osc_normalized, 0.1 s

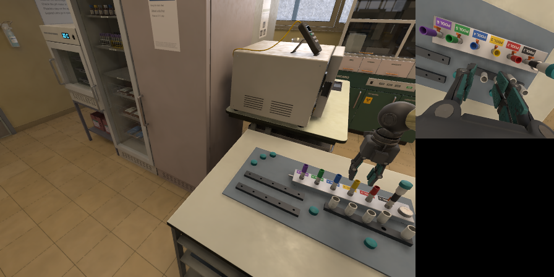R 695 -463 183, 1 0 -100, -38 -93 0, 44. Base. Camera 138 10 671, 82 11 -56, 13 -99 0

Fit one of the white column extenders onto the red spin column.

[-0.093, -0.113, -0.032, 0.000, 0.000, 0.000, 0.22, 0.000, 0.000, 0.000]
